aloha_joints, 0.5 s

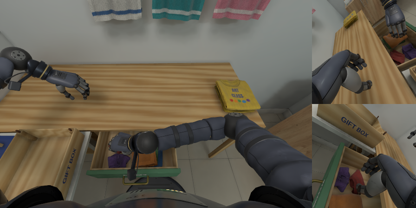R joints 51 13 -98 113 24 -52 36, 287 157 806, 5 13 -99, 25 96 14, 38, tips 15 21 124, 21 73 125, 4 74 125, -12 75 122, -27 78 109. L joints 57 70 -57 90 114 -78 -69, 484 350 952, -1 0 -100, -12 99 0, 40, tips 15 -19 124, 21 -74 125, 4 -74 125, -12 -75 122, -27 -77 109. Torso joints 701. Base. Head 0 54. Camera 123 1 1402, 58 0 -81, 0 -100 0
[0.998, 1.217, -0.990, 1.578, 1.983, -1.357, -1.202, 0.42, 0.015, -0.019, 0.124, 0.021, -0.074, 0.125, 0.004, -0.074, 0.125, -0.012, -0.075, 0.122, -0.027, -0.077, 0.109, 0.889, 0.221, -1.712, 1.976, 0.411, -0.913, 0.624, 0.40, 0.015, 0.021, 0.124, 0.021, 0.073, 0.125, 0.004, 0.074, 0.125, -0.012, 0.075, 0.122, -0.027, 0.078, 0.109, 0.701, 0.000, 0.000, 0.000, 0.001, 0.949]

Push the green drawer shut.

[0.998, 1.217, -0.990, 1.579, 1.983, -1.357, -1.201, 0.42, 0.015, -0.019, 0.124, 0.021, -0.074, 0.126, 0.004, -0.075, 0.125, -0.012, -0.075, 0.122, -0.027, -0.076, 0.109, 0.740, 0.283, -1.644, 2.083, 0.136, -1.052, 0.803, 0.41, 0.015, 0.020, 0.124, 0.021, 0.074, 0.125, 0.004, 0.075, 0.125, -0.012, 0.075, 0.122, -0.027, 0.077, 0.109, 0.701, 0.000, 0.000, 0.000, 0.002, 0.948]
